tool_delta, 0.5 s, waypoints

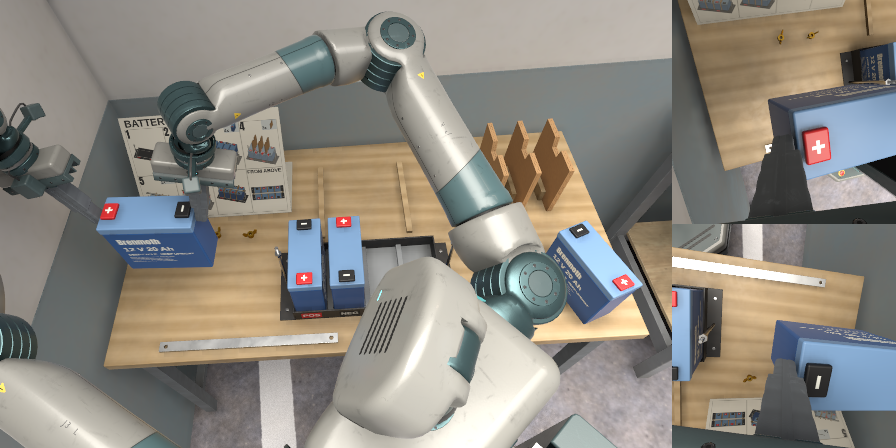R -299 700 494, -23 97 0, -97 -23 0, 0. L -505 696 495, 24 97 1, 97 -24 0, 0. Base. Camera 1072, -5 84 55, 100 6 0

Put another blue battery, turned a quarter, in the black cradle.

R502518486489500500500 L503525490492501502500 B500504442
